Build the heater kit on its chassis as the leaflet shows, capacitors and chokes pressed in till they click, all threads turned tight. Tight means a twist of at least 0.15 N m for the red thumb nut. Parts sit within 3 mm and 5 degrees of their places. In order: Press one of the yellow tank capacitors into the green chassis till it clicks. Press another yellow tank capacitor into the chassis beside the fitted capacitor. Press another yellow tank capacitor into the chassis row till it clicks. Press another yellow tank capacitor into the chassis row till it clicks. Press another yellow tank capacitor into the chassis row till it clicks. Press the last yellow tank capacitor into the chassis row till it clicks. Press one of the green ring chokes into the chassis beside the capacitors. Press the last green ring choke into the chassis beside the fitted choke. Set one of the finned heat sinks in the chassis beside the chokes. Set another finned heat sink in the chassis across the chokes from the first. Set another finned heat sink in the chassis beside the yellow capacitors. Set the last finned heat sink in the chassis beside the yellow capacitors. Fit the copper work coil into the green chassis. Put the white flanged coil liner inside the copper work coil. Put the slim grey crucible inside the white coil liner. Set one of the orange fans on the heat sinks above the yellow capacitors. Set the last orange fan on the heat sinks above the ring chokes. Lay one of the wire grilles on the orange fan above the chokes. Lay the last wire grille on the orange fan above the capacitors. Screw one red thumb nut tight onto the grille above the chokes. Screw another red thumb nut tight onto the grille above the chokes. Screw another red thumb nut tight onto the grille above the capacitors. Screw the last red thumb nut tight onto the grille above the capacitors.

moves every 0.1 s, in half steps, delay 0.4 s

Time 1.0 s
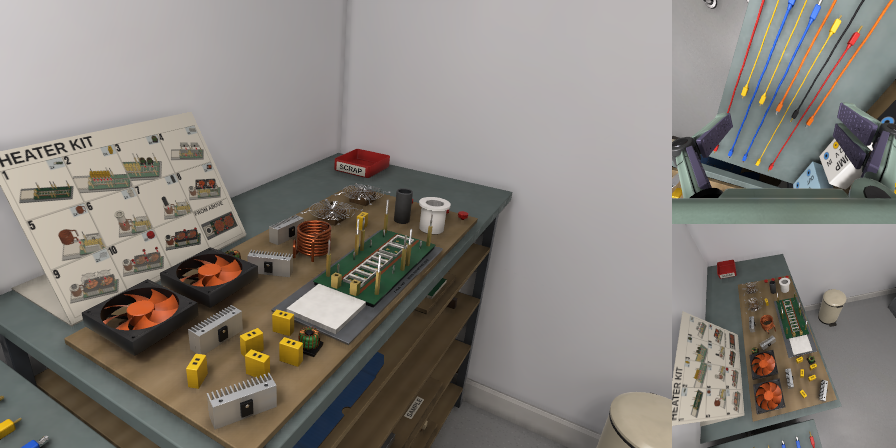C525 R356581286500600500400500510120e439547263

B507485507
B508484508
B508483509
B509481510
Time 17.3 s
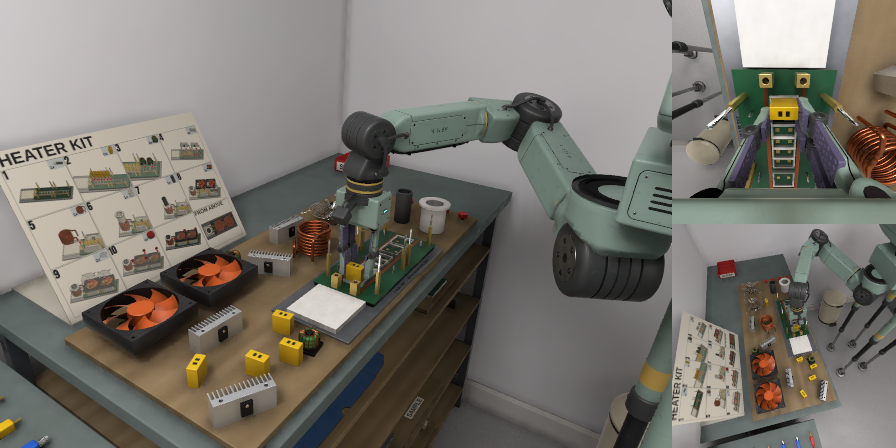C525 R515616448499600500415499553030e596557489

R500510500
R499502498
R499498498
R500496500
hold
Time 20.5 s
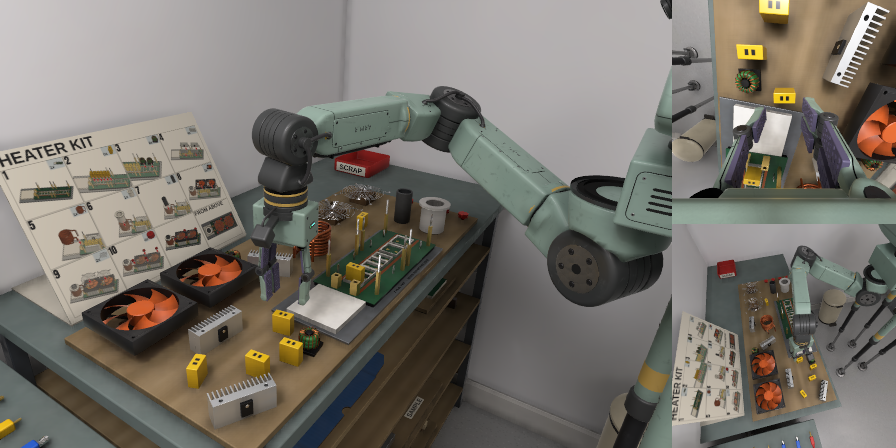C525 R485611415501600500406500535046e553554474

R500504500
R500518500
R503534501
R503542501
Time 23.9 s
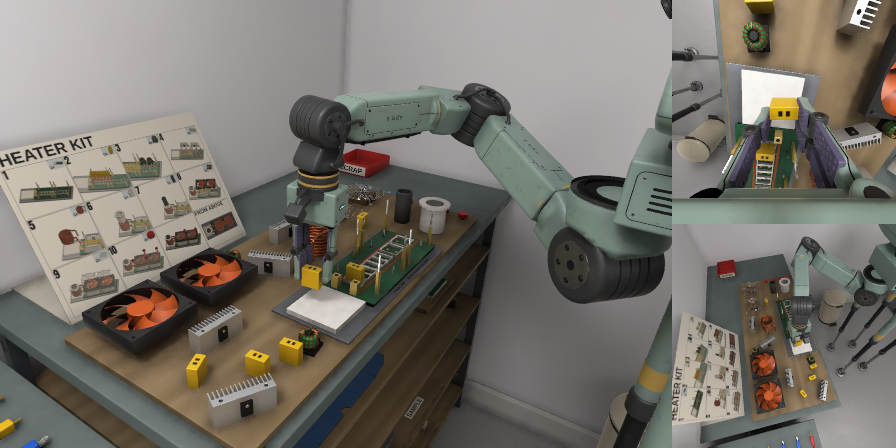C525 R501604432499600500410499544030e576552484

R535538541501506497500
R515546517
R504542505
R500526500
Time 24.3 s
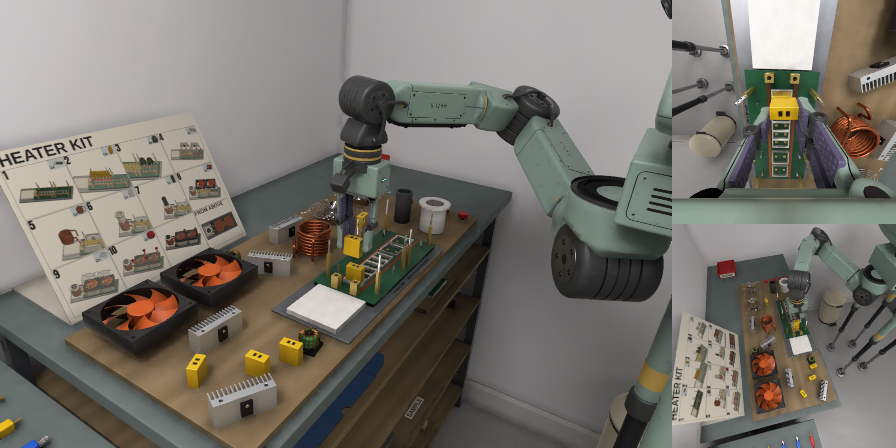C525 R517603450499600500415500553030e598555488

hold
hold
hold
R500508500
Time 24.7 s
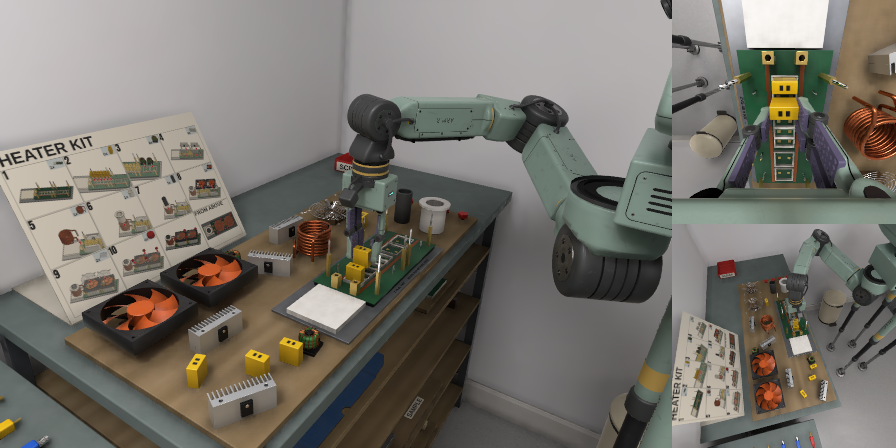C525 R518611452501600500415500553030e600558489

R500516500
R500520500
R500518500
R500516500
R500514500
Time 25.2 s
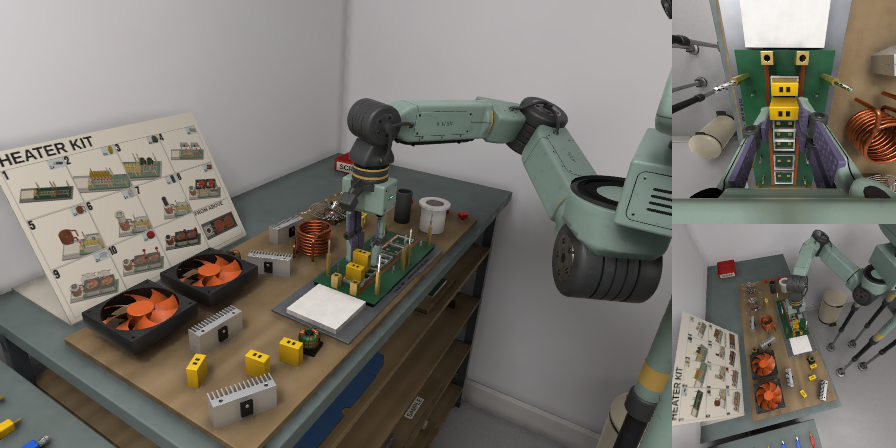C525 R518613452501600500415500553030e600559490

hold
hold
hold
R500510500
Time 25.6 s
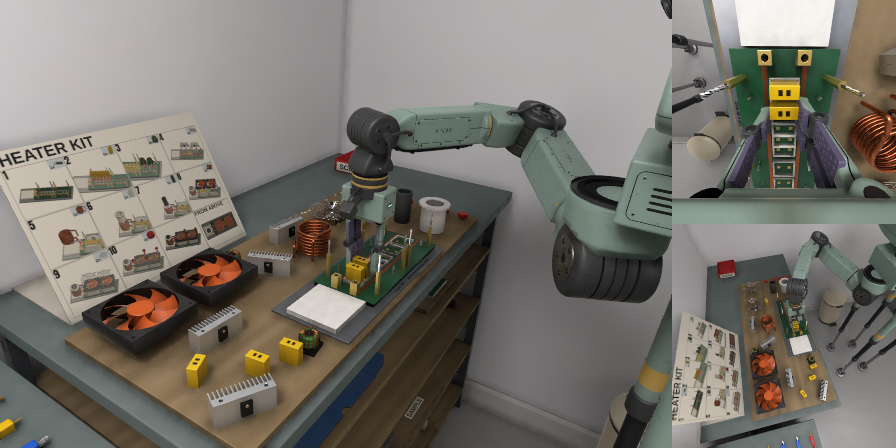C525 R518616452500600500415500553030e600560490

R500516500
R500524500
R500530500
R500530500499500498500
hold
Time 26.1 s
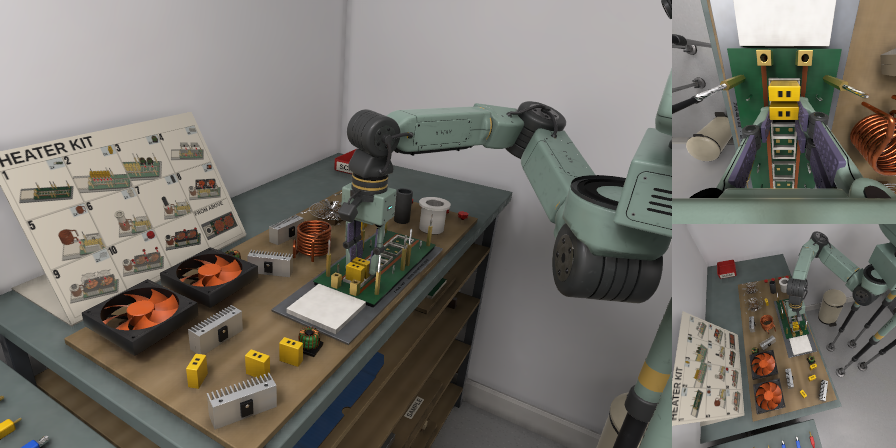C525 R518616452500600500415500553030e600561490

R502518499
R502508499
R502500499
R500496500
R500494500
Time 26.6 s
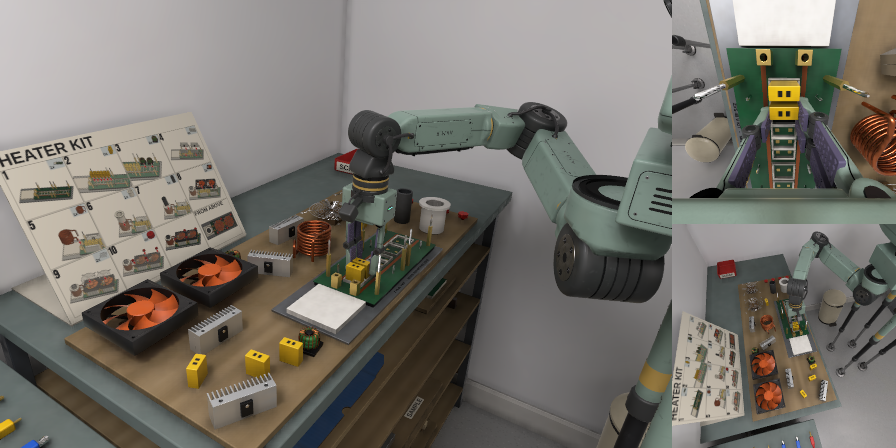C525 R518616452499600500415499553030e600561490

hold
hold
R502494499499500498515
hold
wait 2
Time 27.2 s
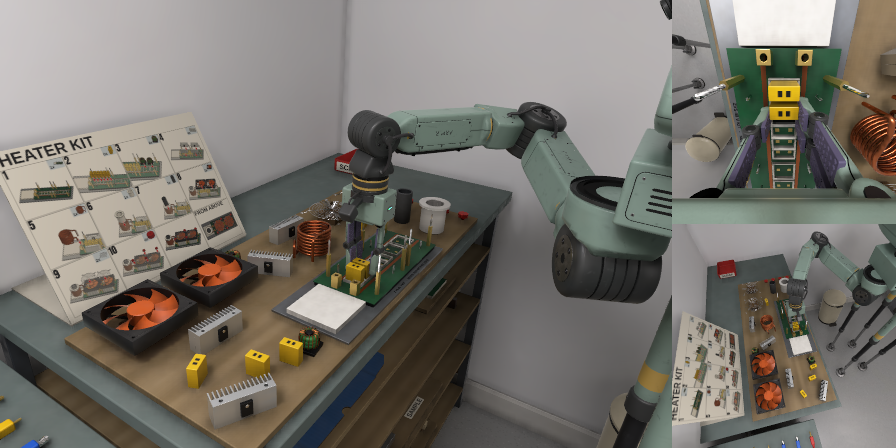C525 R518616452500600500415500553030e601561490

hold
hold
hold
hold
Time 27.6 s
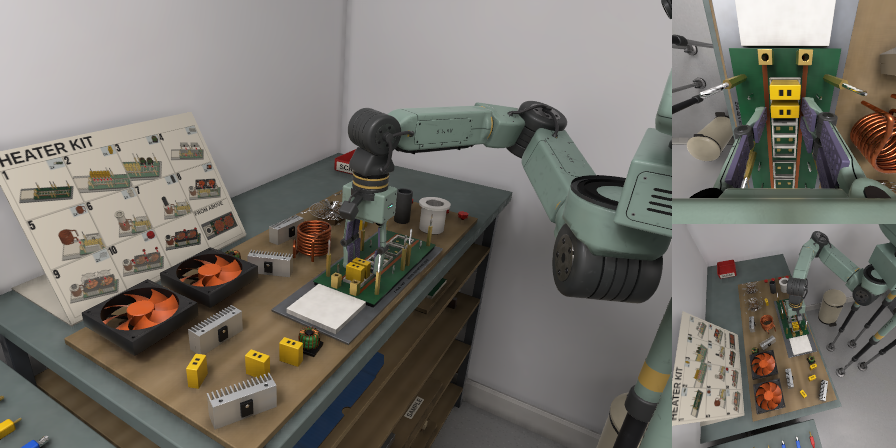C525 R519616452500600500415500553046e600560490

R498484501
R499466498
R497442493
R492430484
R477434456500496500500
R460450426500494500500
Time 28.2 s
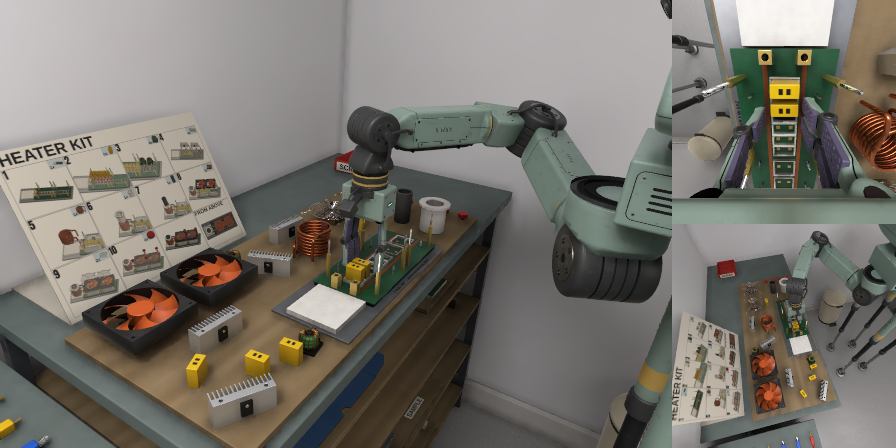C525 R518612452500600500415500553046e600559490

R448476401500492500500
R442494388500490500500e392478474
R441510386500490500500e377510475
R439518383498490501500e373518468
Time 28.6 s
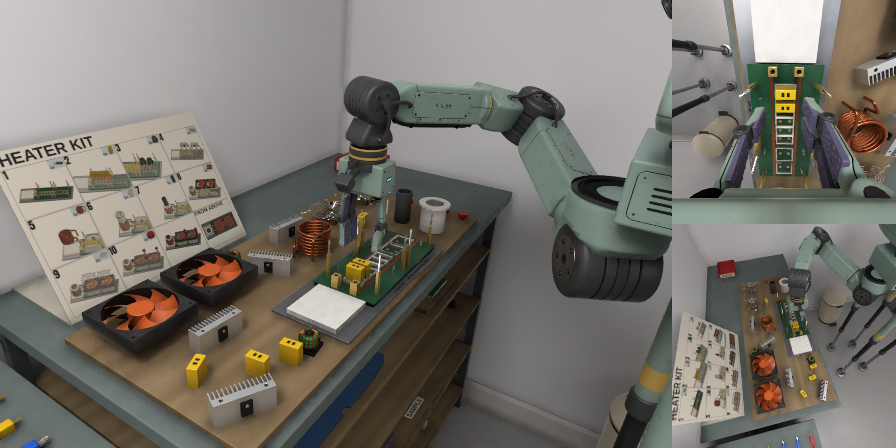C525 R514600444500600500414500551046e592552487

R441530386498490501500e384512458
R445534391499490503500
R451538404501492502500
R462538425500494500500
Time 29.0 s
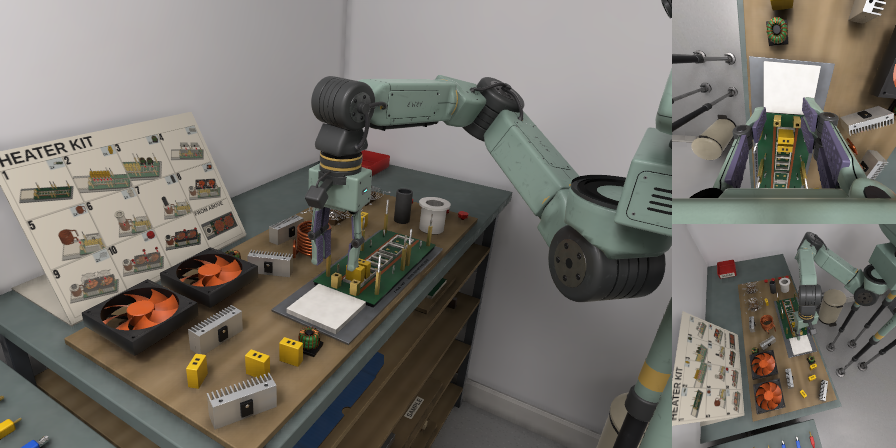C525 R502600421501600500411501546046e568551481

R473534453498496501500
R485528474
R493516490499498503500
hold
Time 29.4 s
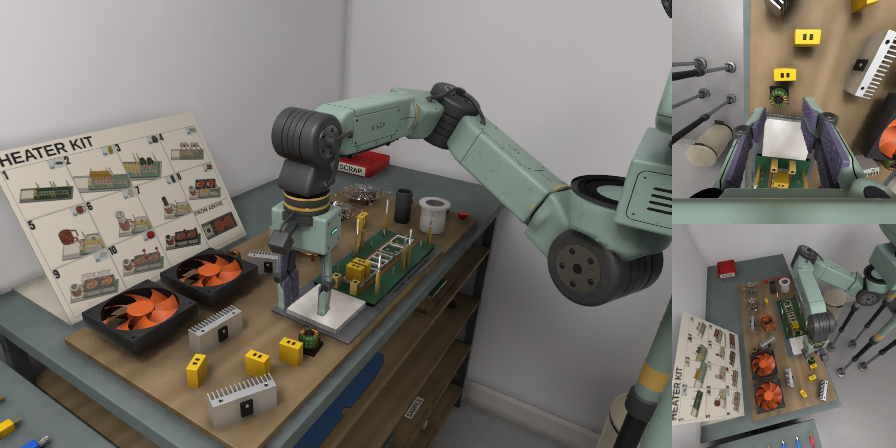C525 R492608401501600501408501540046e549551470

R500502500
hold
hold
R501510502
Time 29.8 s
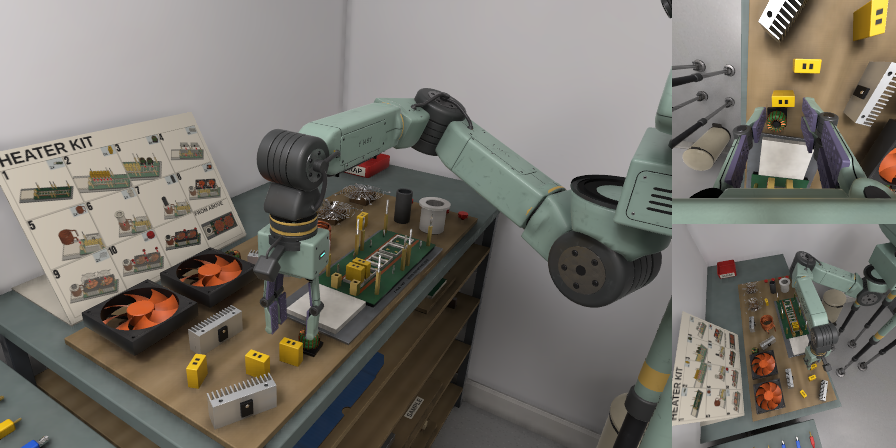C525 R490612397500600500408500539046e545553468

R502520499
R502530499
R500534500
R500532500
R500524500
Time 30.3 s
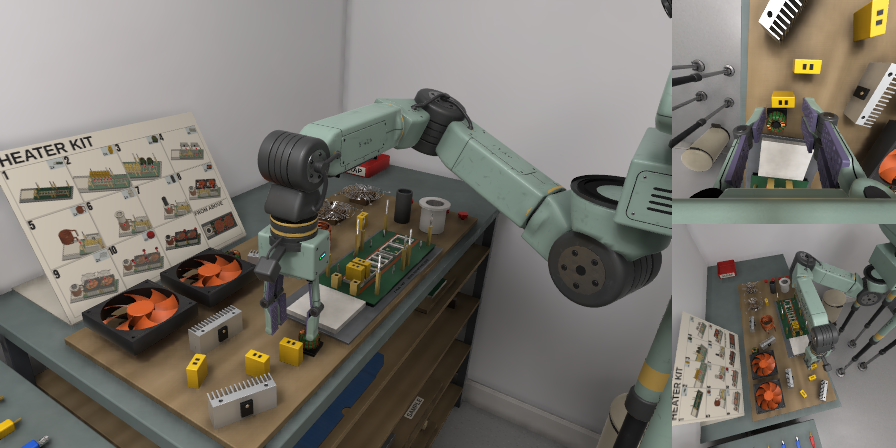C525 R490613397500600500408500539046e545554469

R500514500
hold
hold
hold
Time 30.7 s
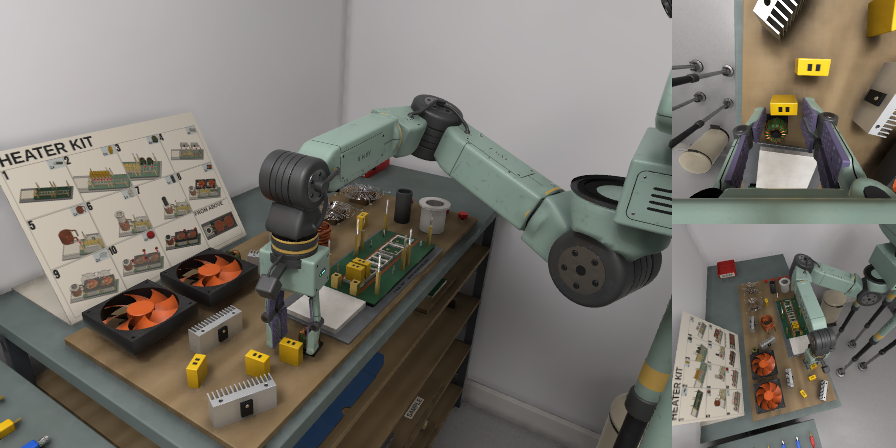C525 R490619397500600500408500539046e545556469

R500500500500498500475
hold
hold
hold
hold
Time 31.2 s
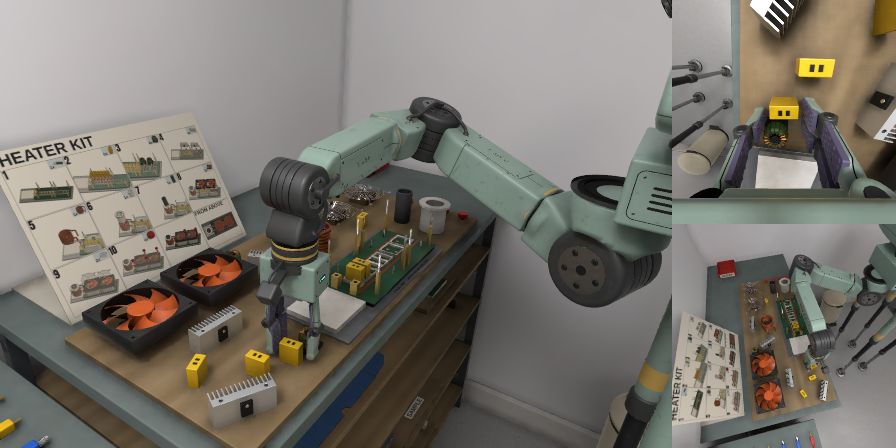C525 R490621397500600500408500538045e545557469

hold
hold
hold
hold
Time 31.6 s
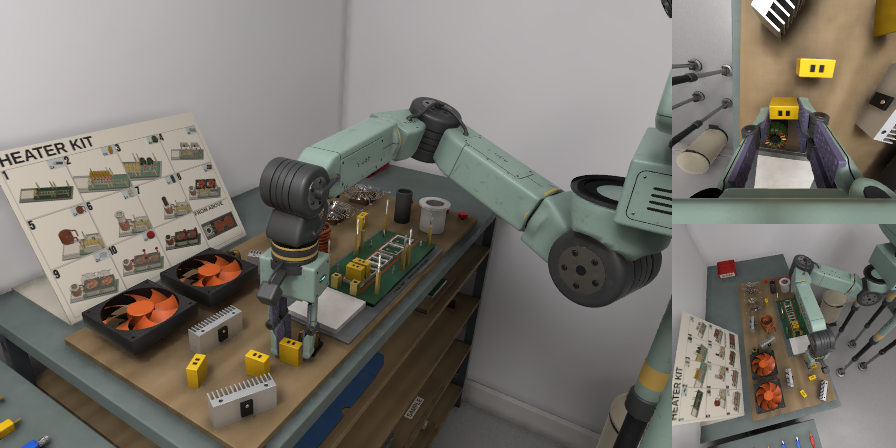C525 R490621397500600500407500538031e545557469

hold
hold
hold
R500482500
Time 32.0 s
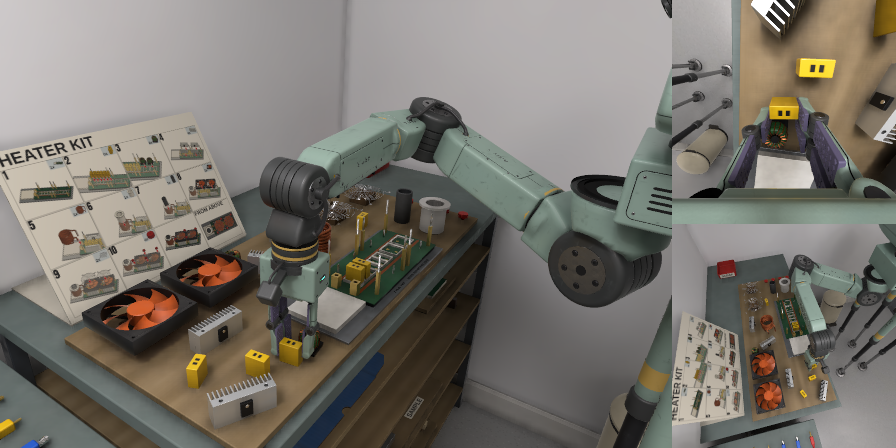C525 R490621397500600500407500538031e545557469

R500464500
R503452505500502500500
R508452516
R524456546500504500500
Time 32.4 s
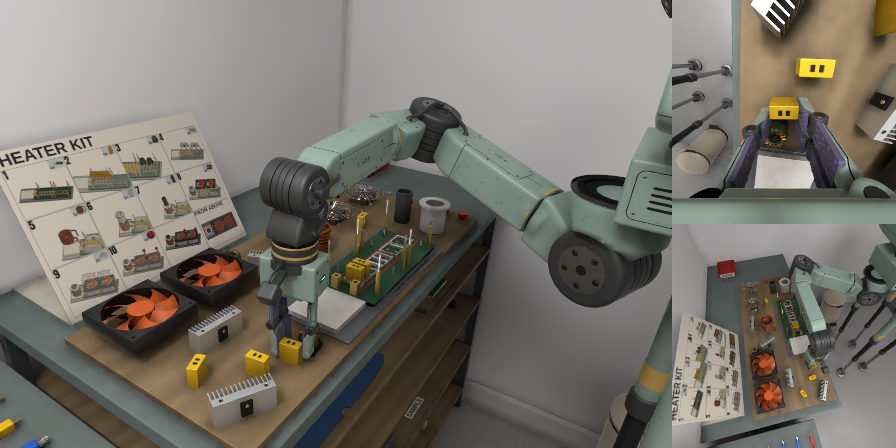C525 R490619397500600500407500538030e545556469

R541462576500506500500
R555466605499508498500
R560472615499508498500
R564478624501510497500
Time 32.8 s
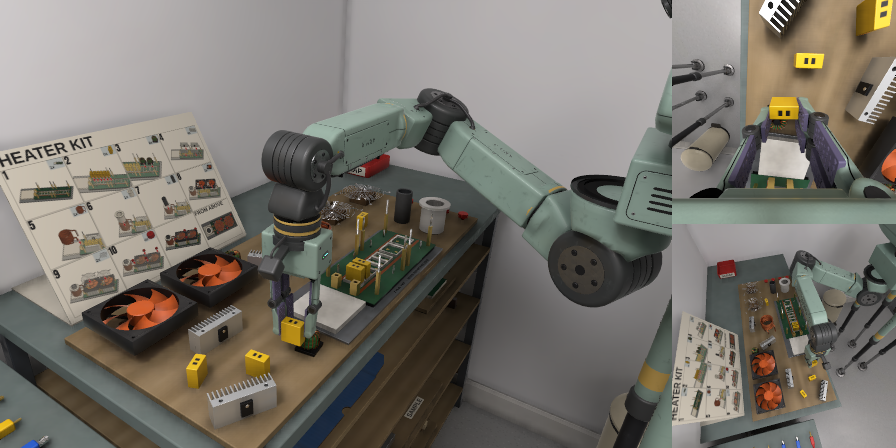C525 R492610401500600500408500539030e549552471

R564484624502510499500
R563490623502510499500
R563494621502510499500
R558500612501510497500
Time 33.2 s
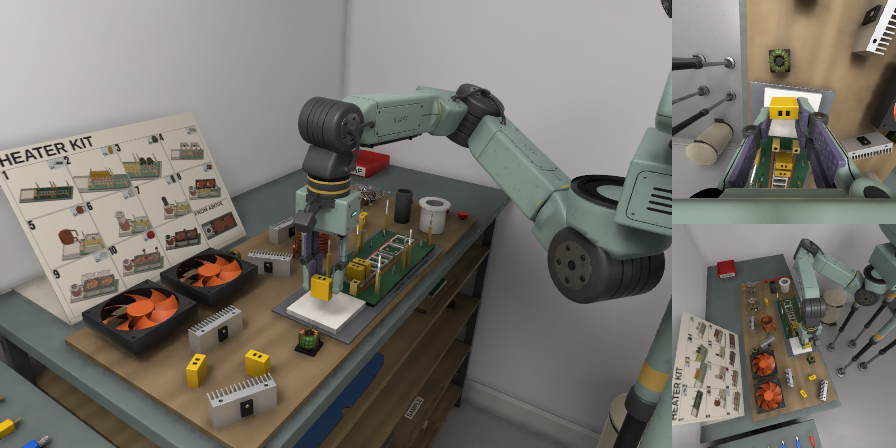C525 R504604424499600499411500545030e572553483

R550508596501508497500
R532522562
R517534536502502499500
R507540514
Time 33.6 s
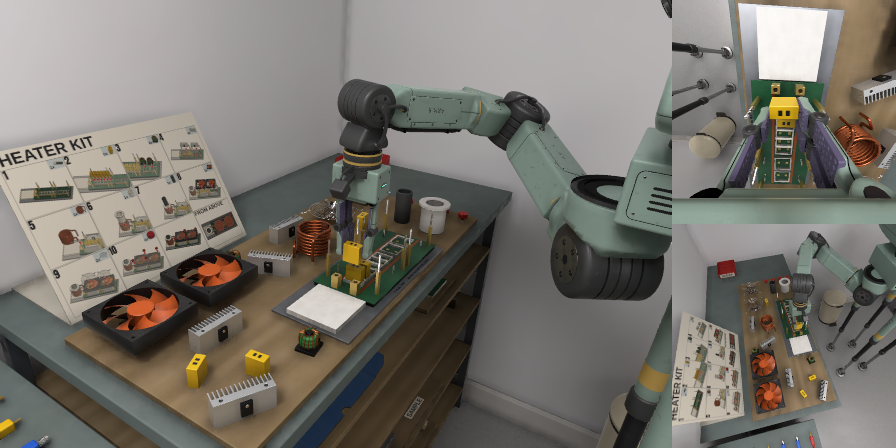C525 R517602448500600500414500551030e596558489

R503536505
R500522500
hold
hold
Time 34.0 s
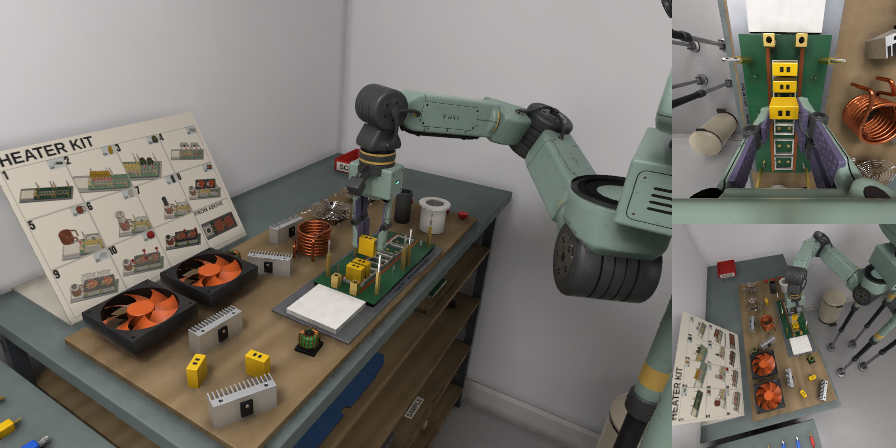C525 R521608457500600500415500553030e604562490

hold
R498508501
R498518501
R500522500
R500518500
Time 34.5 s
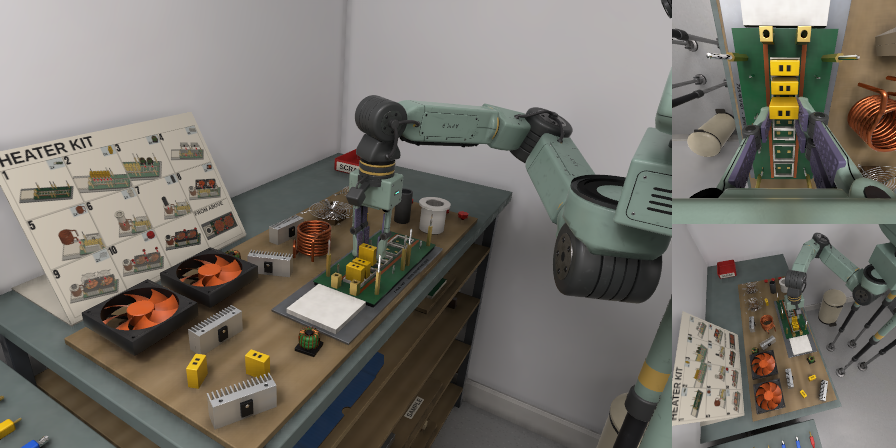C525 R522611457500600500415500553030e604564491

R500516500
R500514500
R500508500
hold
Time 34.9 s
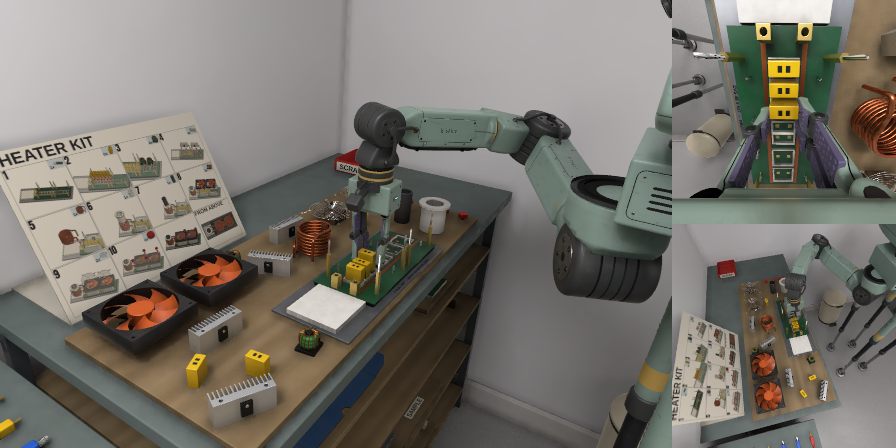C525 R521615457500600500415500553030e604565491

hold
R500510500
R500518500
R500524500
R500530500
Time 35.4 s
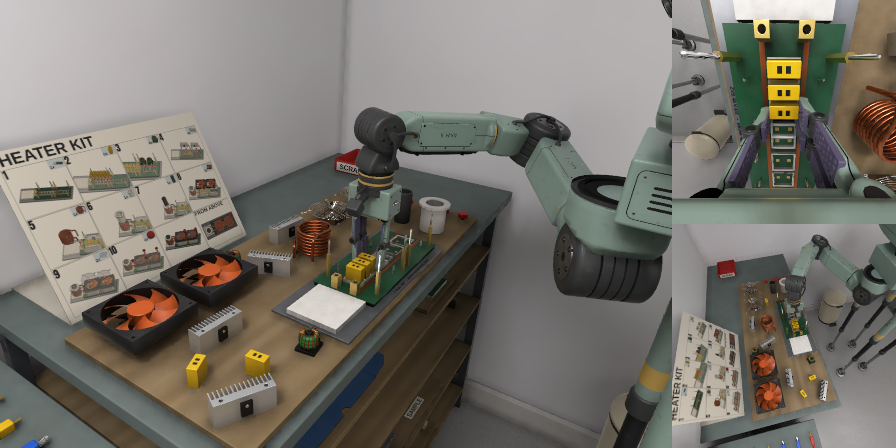C525 R521616457500600500415500553030e604566491

R500530500
R500528500
R500520500
R500510500
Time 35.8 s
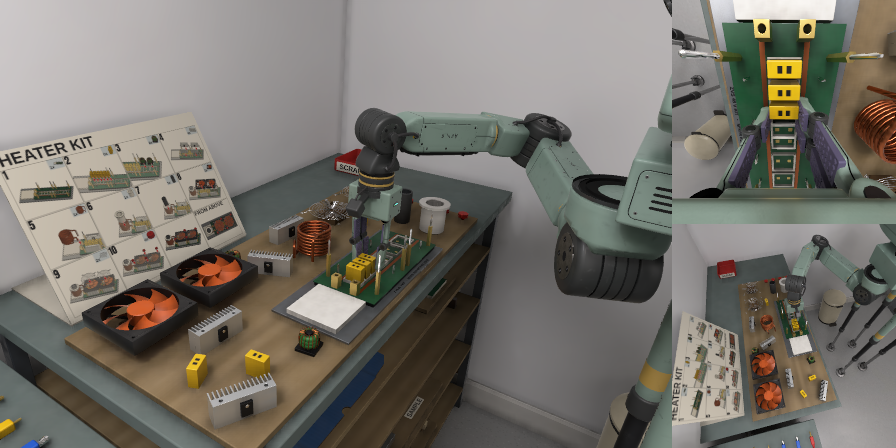C525 R521616457500600500415500553030e604567491

R500502500500500500500
R500496500
hold
hold
R500496500500500500515
